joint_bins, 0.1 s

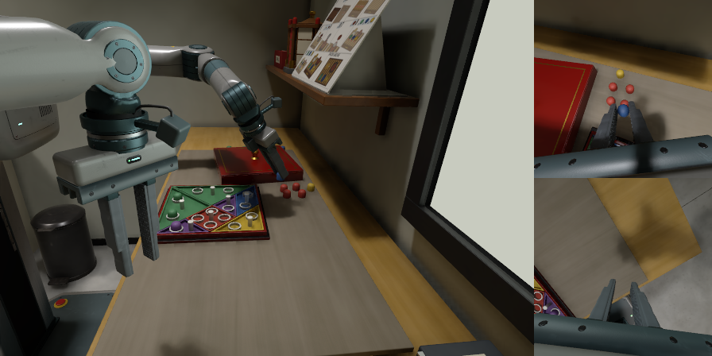R joints 101 76 -96 120 -85 93 -96, 469 -441 969, 0 0 -100, -64 -76 0, 31. L joints 91 9 -101 83 -120 86 -75, 749 22 903, 49 23 -84, 44 -90 0, 24. Torso joints 674. Base. Camera 598 -800 1247, 12 91 -40, 99 -12 4

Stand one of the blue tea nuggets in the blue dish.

128 128 128 128 128 128 128 61 124 126 127 136 128 137 147 42 128 128 128 128
